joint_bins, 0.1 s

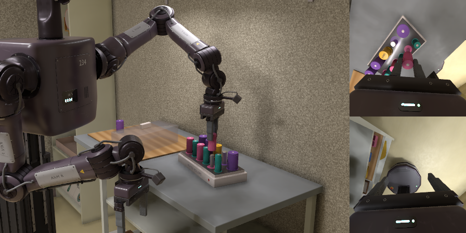R joints -8 -7 -15 117 -22 -113 34, 378 -93 38, 0 0 -100, 0 -100 0, 110. L joints -37 126 22 109 -62 20 129, 444 365 164, -1 1 -100, -5 -100 0, 29. Torso joints 731. Base. Camera 917 -984 605, -40 88 -25, 91 42 0

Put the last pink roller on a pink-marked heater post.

128 128 128 128 128 128 128 255 128 128 128 128 128 128 128 46 128 128 128 128
